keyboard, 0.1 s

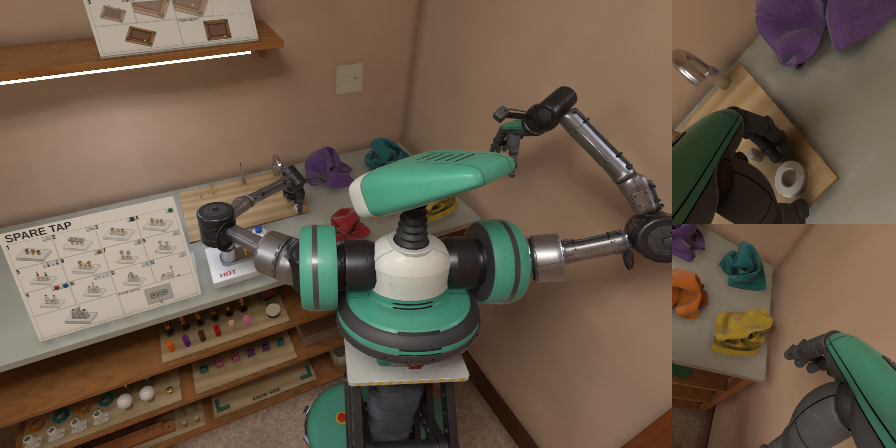R 434 534 867, 0 100 0, -5 0 100, 96, tips 15 -12 123, 21 106 124, 4 106 125, -13 107 122, -28 104 102. L -137 897 1138, 0 100 0, 18 0 -98, 45, tips 15 -17 124, 24 -76 125, 6 -77 125, -10 -41 66, -22 -39 59. Base. Camera 920, 0 66 75, 100 0 0

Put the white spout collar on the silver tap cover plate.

L> x5 thumb 1 -5 0 index 0 3 0 middle 0 6 0
